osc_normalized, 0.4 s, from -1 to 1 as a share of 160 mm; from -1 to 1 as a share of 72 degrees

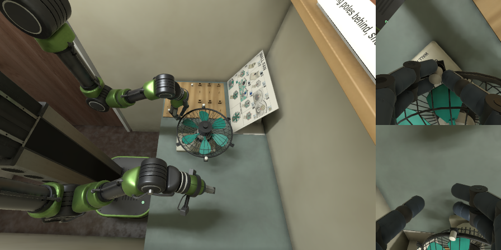R 544 -159 236, 34 7 -94, -93 18 -32, 30, tips 0 -24 146, 12 23 147, -12 23 147. L 446 201 180, -4 -9 -100, 73 67 -9, 6, tips 0 12 146, 12 -10 147, -12 -12 147. Base. Camera 498 -269 877, -1 51 -86, 100 3 0

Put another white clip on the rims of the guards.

[0.000, 0.000, 0.000, 0.000, 0.000, 0.000, 0.52, 0.000, 0.000, 0.000, 0.000, 0.000, 0.000, 0.000, 0.000, 0.000, 0.003, 0.005, 0.002, 0.000, 0.000, 0.000, 0.78, 0.000, 0.018, 0.002, 0.000, -0.024, 0.000, 0.000, -0.019, 0.001, 0.000, 0.000, 0.000]
